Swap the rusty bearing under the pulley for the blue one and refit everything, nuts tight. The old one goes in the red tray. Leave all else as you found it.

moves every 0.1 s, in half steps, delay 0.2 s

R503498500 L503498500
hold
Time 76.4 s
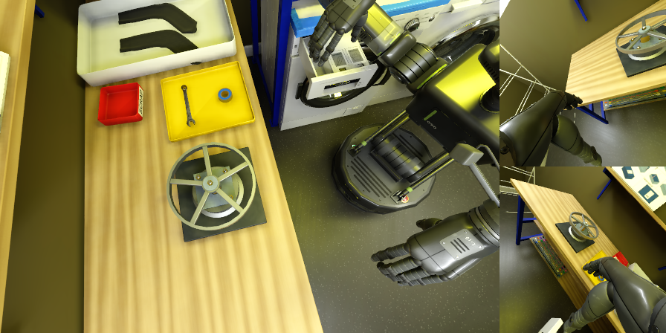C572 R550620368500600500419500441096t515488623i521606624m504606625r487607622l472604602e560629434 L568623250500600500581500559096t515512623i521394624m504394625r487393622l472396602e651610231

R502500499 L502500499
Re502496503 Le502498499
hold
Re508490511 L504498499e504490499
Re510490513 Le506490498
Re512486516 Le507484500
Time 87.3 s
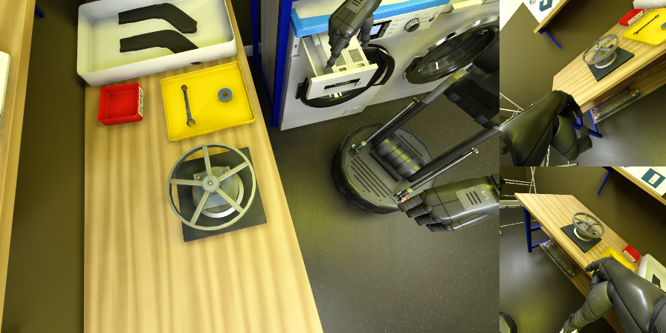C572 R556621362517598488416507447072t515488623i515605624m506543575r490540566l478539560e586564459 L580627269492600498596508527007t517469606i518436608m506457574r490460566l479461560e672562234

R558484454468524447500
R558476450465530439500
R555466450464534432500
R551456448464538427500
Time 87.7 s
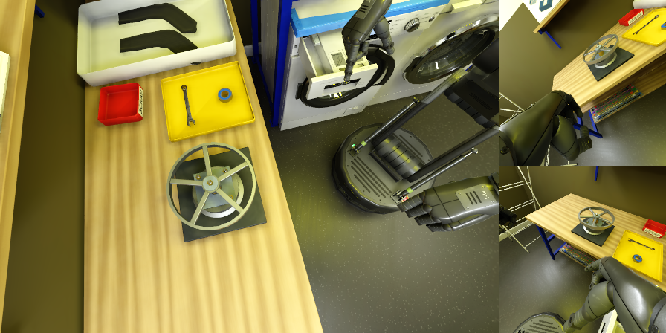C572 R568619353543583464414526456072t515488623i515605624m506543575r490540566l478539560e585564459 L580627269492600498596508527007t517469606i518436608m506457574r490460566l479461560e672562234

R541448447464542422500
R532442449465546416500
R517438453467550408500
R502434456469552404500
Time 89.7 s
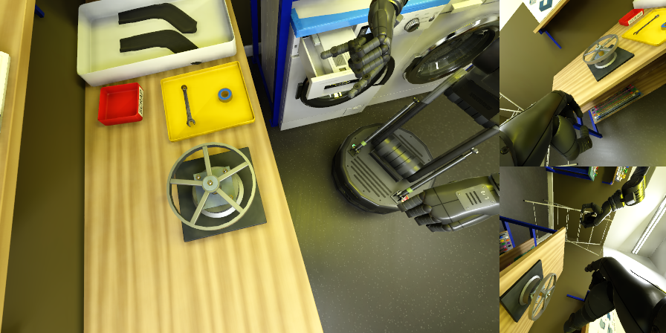C572 R543607337420551468530488405072t515488623i515605624m506543575r490540566l478539560e579568452 L580627269492600498596508527007t517469606i518436608m506457574r490460566l479461560e672562234

R533556525493554423500 L503498500
R538548524494552432500
R538542521498548440500
R539534519499542448500
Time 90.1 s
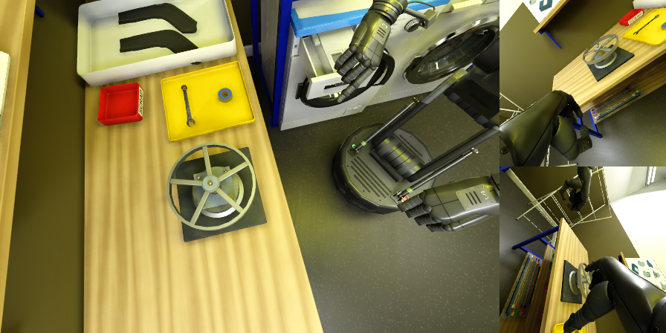C572 R549621343453588489482478404072t515488623i515605624m506543575r490540566l478539560e577570450 L580627269492600498596508527007t517469606i518436608m506457574r490460566l479461560e672562234

R537530517501538454500
R534522515503532463500e496510495
R528518514503526470500e499510498
R523512511503520478500e498506497
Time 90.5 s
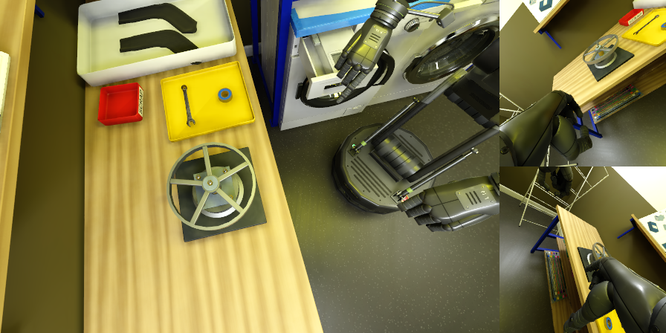C572 R556628347481598496452488413072t515488623i515605624m506543575r490540566l478539560e576571448 L580627269492600498596508527007t517469606i518436608m506457574r490460566l479461560e672562234

R518508507503514483500e498502497
R511502502501508492500e498502497
R506500501500504497500e500502500
hold
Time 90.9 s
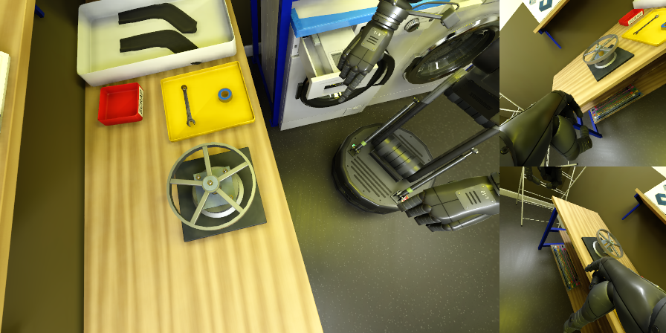C572 R562631350500600500437500422072t515488623i515605624m506543575r490540566l478539560e576573448 L580627269492600498596508527007t517469606i518436608m506457574r490460566l479461560e672562234

R503498500
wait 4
R504494499
hold
hold
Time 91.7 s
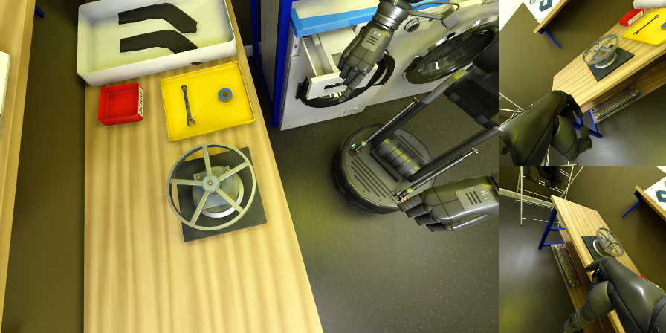C572 R562632350500600500437500423072t515488623i515605624m506543575r490540566l478539560e576573447 L580627269492600498596508527007t517469606i518436608m506457574r490460566l479461560e672562234

hold
hold
B504499497
B512498493
B522497487
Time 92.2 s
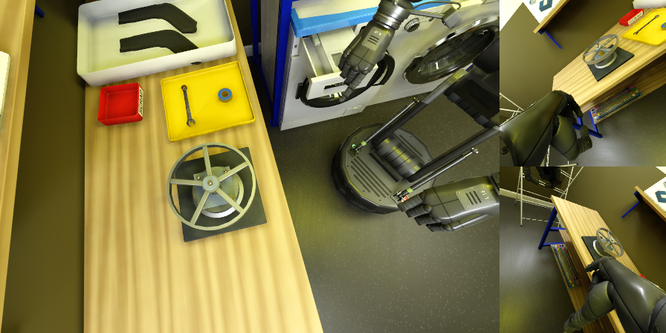C572 R562631350500600500437500423072t515488623i515605624m506543575r490540566l478539560e576573447 L580627269492600498596508527007t517469606i518436608m506457574r490460566l479461560e672562234

B531496482
B538494477
B545493473
B551491469
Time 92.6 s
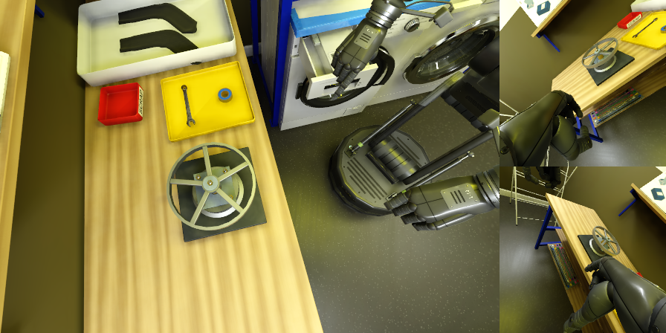C572 R556631350499600500434499425072t515488623i515605624m506543575r490540566l478539560e572573447 L570626269492600498597508524007t517469606i518436608m506457574r490460566l479461560e660562231

B556490466
B559490465
B561490463
B563489462
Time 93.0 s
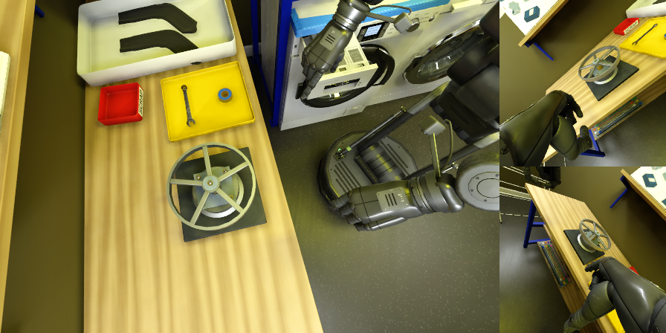C572 R536631351500600500428500431072t515488623i515605624m506543575r490540566l478539560e561573447 L543627269492600499598508516007t517469606i518436608m506457574r490460566l479461560e630562224

B563489462
B561490463
B559490464
B555491467
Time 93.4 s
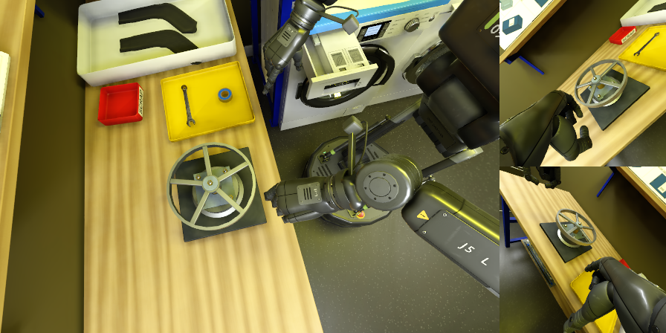C572 R515631355500600500421500438072t515488623i515605624m506543575r490540566l478539560e548573448 L514627272492600499600508506007t517469606i518436608m506457574r490460566l479461560e592562218

B550492471
B543493474
B535494478
B528495483
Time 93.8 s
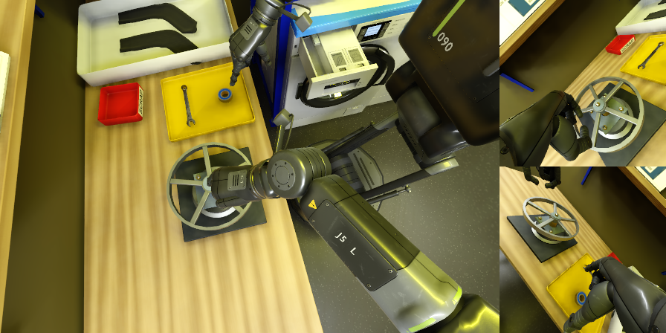C572 R491631362500600500415500447072t515488623i515605624m506543575r490540566l478539560e536573450 L481627280492600500600508495007t517469606i518436608m506457574r490460566l479461560e557562217

B519497489
B511499494
hold
hold
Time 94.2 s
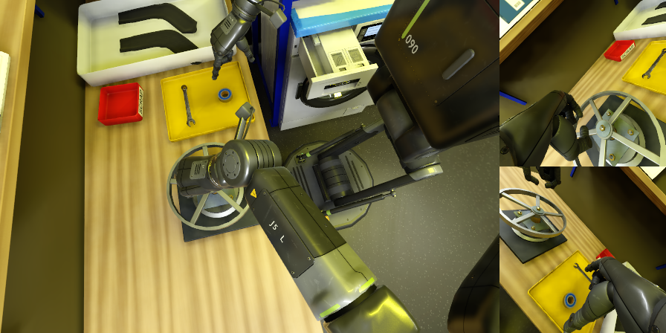C572 R480631366500600500412500452072t515488623i515605624m506543575r490540566l478539560e530573452 L466627285492600500599508490007t517469606i518436608m506457574r490460566l479461560e539561218

hold
hold
hold
hold
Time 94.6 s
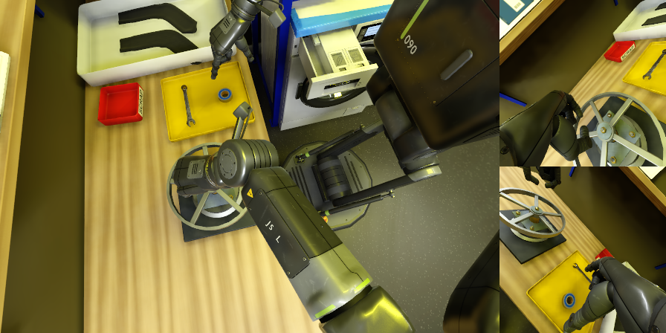C572 R480631366500600500412500452072t515488623i515605624m506543575r490540566l478539560e529573452 L466627285492600501599508489007t517469606i518436608m506457574r490460566l479461560e538562218

hold
hold
hold
L503510500
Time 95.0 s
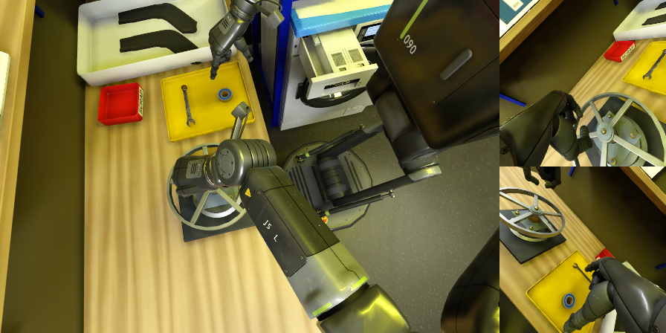C572 R480631366500600500412500452072t515488623i515605624m506543575r490540566l478539560e529573451 L465627285492600501599508489007t517469606i518436608m506457574r490460566l479461560e538562218

L501528502
L501548504
L500556503500502500500
L500550503
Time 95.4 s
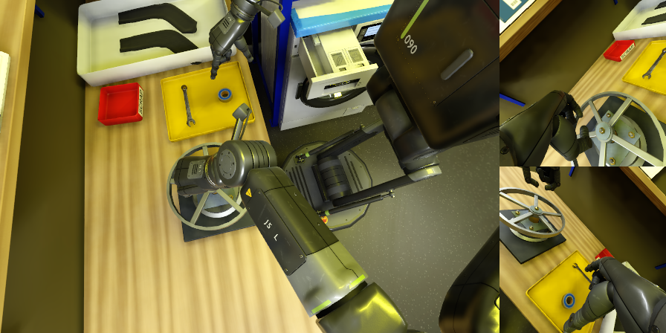C572 R480631366500600500412500452072t515488623i515605624m506543575r490540566l478539560e529573452 L465630285492600501599508489007t517469606i518436608m506457574r490460566l479461560e537563218

L501536502
L503518500
L504508499
hold
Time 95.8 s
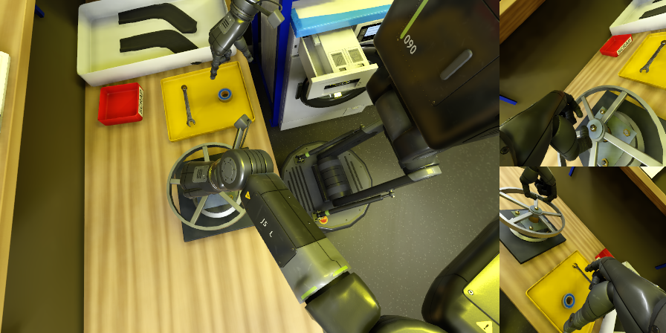C572 R480631366500600500412500452072t515488623i515605624m506543575r490540566l478539560e529573452 L465640286492600500599508488007t517469606i518436608m506457574r490460566l479461560e536570220

hold
hold
L503510498e500502500
L503524498e498510504
L504532499e498516504
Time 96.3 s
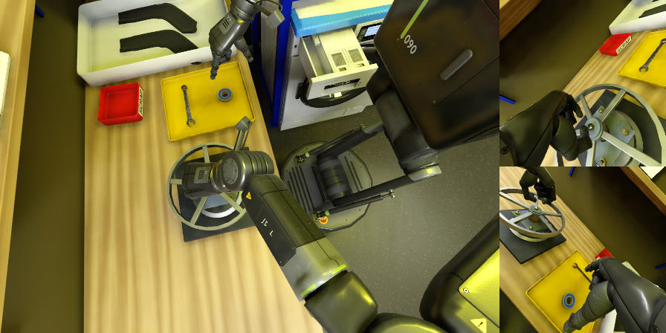C572 R480631366500600500412500452072t515488623i515605624m506543575r490540566l478539560e529573452 L465641286492600501599508488007t517469606i518436608m506457574r490460566l479461560e536571220

L502530496
L491520484
L479506478
L483498507
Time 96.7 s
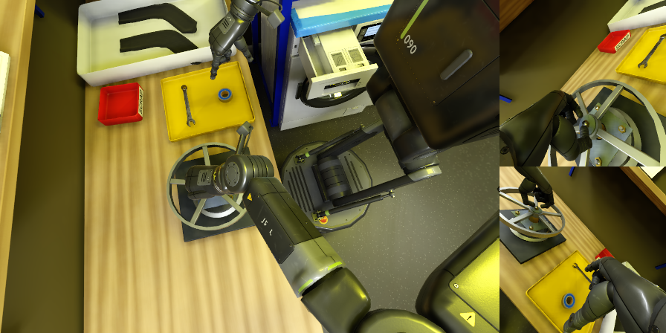C572 R480631366500600500412500452072t515488623i515605624m506543575r490540566l478539560e529573452 L465647286492600501599508488007t517469606i518436608m506457574r490460566l479461560e536573221

L493498540
L518500544e487504517
L537500520t504497498
L533500471500500500500
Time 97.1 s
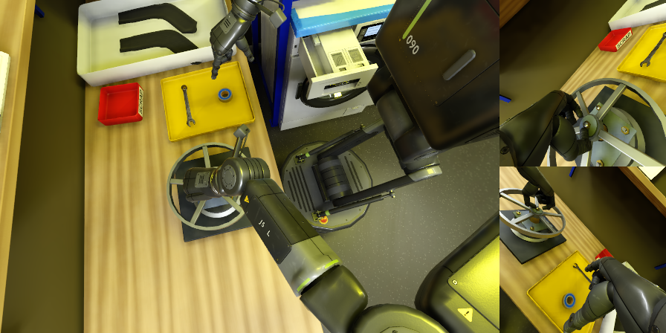C572 R480631366500600500412500452072t515488623i515605624m506543575r490540566l478539560e529573451 L464647285492600500599507489010t515472608i518436608m506457574r490460566l479461560e535574222

L513498440
L480496450
L459500468i499504498
L467498529i500502499e467496537
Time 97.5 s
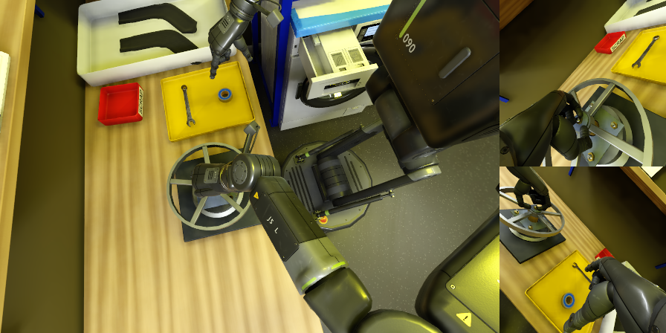C572 R479631367500600500412500452072t515488623i515605624m506543575r490540566l478539560e529573452 L468647287492600502599508486009t517469606i518433609m506457574r490460566l479461560e537574219

L490498560
L522496551
L547496527t507500500
L546496491t511500500
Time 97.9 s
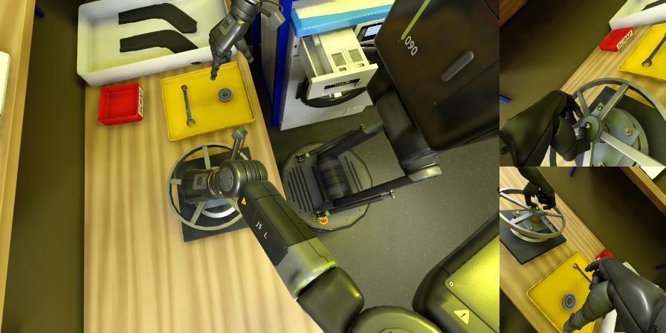C572 R480631365500600500412500452072t515488623i515605624m506543575r490540566l478539560e529573451 L462648285492600500599508489008t511470606i518436608m506457574r490460566l479461560e534574223

L516496448t506500500
L479498448t501500500e513486483
L456502468t499500500i500505498
L466500525
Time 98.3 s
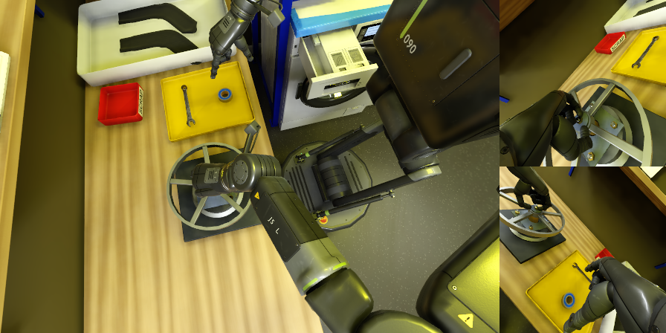C572 R480631367500600500412500452072t515488623i515605624m506543575r490540566l478539560e530573452 L468647287492600502599508486010t518469606i518432609m506457574r490460566l479461560e537574219

L490498557
L525496551
L547496527t507498500e507502492
L546498491e523496473
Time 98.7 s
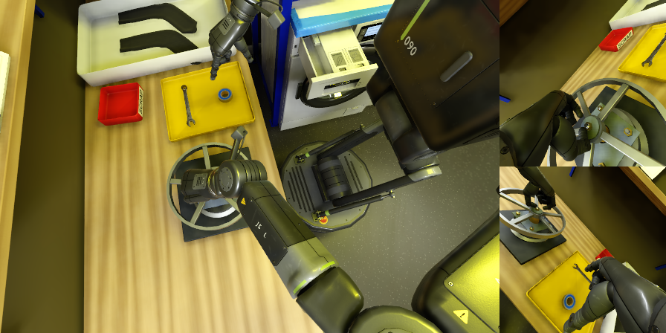C572 R480631365500600500412500452072t515488623i515605624m506543575r490540566l478539560e529573451 L462648285493600500599507489009t511471606i518437608m506457574r490460566l479461560e534574222

L515498446t505499500e531488462
L479498448t501500500
L457500465t499500500
L467498522
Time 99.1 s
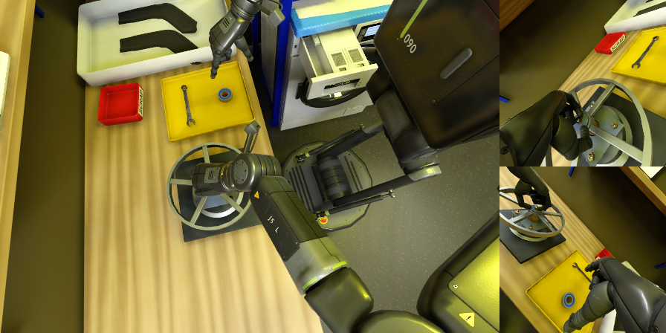C572 R480631367500600500412500452072t515488623i515605624m506543575r490540566l478539560e530573452 L468647288492600502599508486009t518469606i518433609m506457574r490460566l479461560e537574219

L490498557
L525498551
L547498527t507499500e507502492
L544498489e523496473
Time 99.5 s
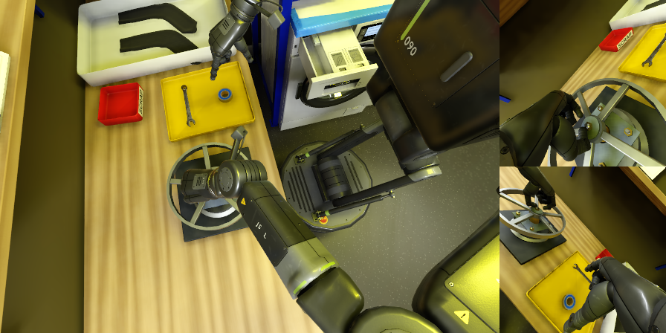C572 R480631365500600500412500452072t515488623i515605624m506543575r490540566l478539560e529573451 L462647285493600500599507489008t511470606i518437608m506457574r490460566l479461560e534574222

L515496446t505499500e529492466
L479498448t501500500e514490482
L458502467t499500500
L468500524
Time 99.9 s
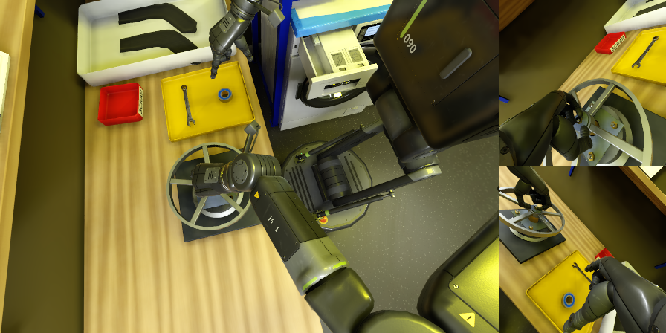C572 R480631367500600500412500452072t515488623i515605624m506543575r490540566l478539560e530573452 L468647287492600502599508486009t518469606i518433609m506457574r490460566l479461560e537573219

L490498557
L524496549
L546494525t506498500
L537496483t508497499e525492469
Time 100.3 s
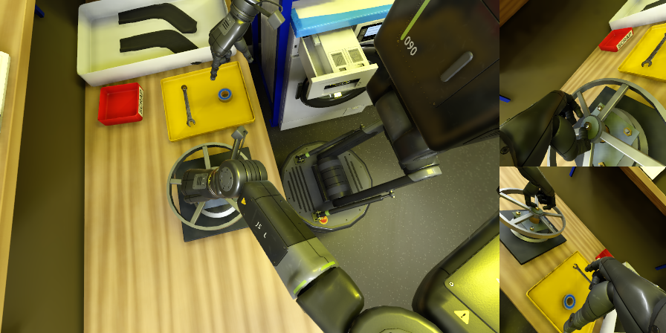C572 R480631365500600500412500452072t515488623i515605624m506543575r490540566l478539560e529573451 L463648285493600500599507489009t512471606i518437608m506457574r490460566l479461560e534574223

L513500443t502499500
L478498447
L454500462t499500500
L467498519
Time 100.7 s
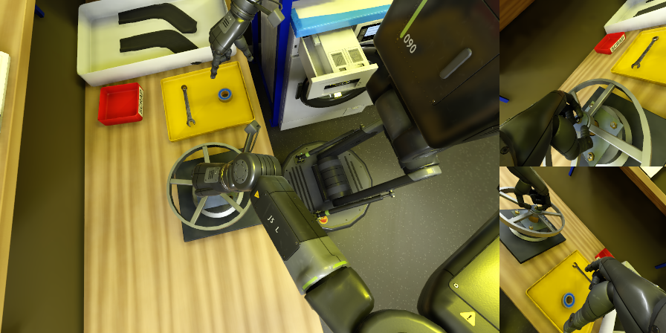C572 R480631367500600500412500452072t515488623i515605624m506543575r490540566l478539560e529573452 L468647288492600502599508486008t519469606i519435608m506457574r490460566l479461560e537573219

L490498557
L525496551e486504518
L547494527e505498494
L540496487t509499499
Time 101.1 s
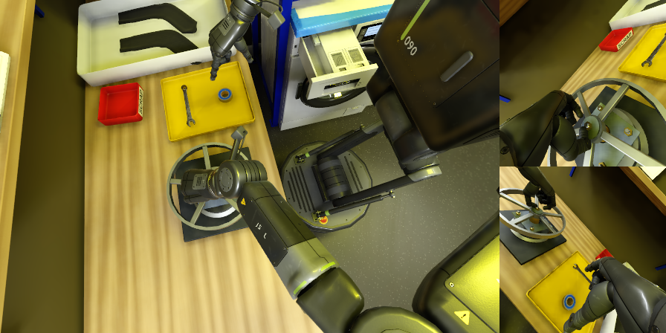C572 R480631365500600500412500452072t515488623i515605624m506543575r490540566l478539560e529573451 L462648285493600500599507489008t513470606i518437608m506457574r490460566l479461560e534574222

L515500446t503499500
L491500462t500499500
L479502481t499500500
L486500508
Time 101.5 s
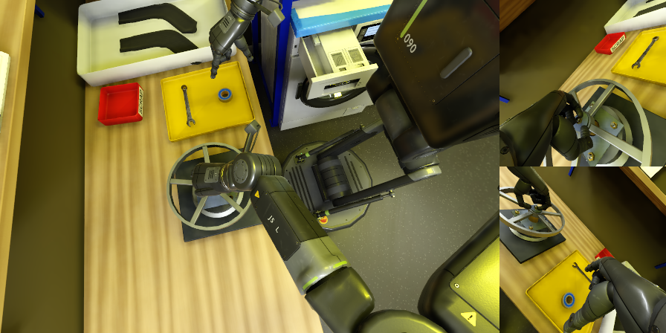C572 R480631367500600500412500452072t515488623i515605624m506543575r490540566l478539560e530573452 L469647288492600502599508486009t519469606i519435608m506457574r490460566l479461560e537573219

hold
L500496507
hold
hold
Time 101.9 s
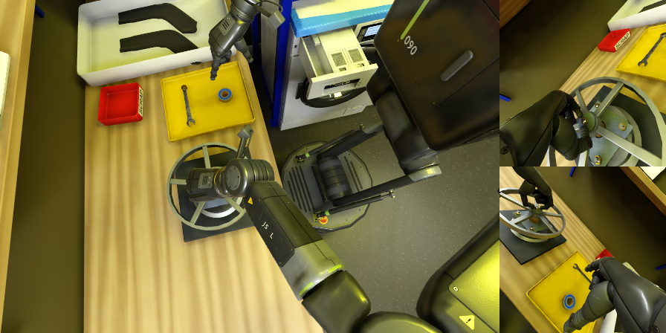C572 R480631365500600500412500452072t515488623i515605624m506543575r490540566l478539560e529573451 L465647285492600501599508488007t518469606i518437608m506457574r490460566l479461560e536573220

hold
L490498483
L478498477
L482498506e488496514
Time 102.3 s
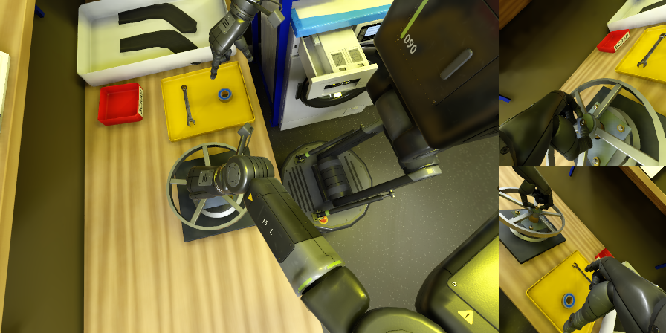C572 R480631366500600500412500452072t515488623i515605624m506543575r490540566l478539560e529573452 L465647286492600501599508488007t518469606i518437608m506457574r490460566l479461560e536573221

L497498547e475500531
L526496545e486502518
L546494525
L538496484t508497499
